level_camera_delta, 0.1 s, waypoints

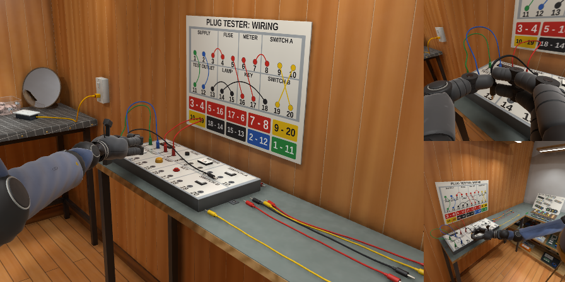R -259 427 1356, 27 13 95, 96 6 -28, 0, tips 0 -13 159, 15 5 160, -15 12 160. Base. Camera 546, 0 30 95, 100 -1 0

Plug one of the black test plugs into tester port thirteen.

R513515546502499499500t500507496i500496497m500495497 B500500500
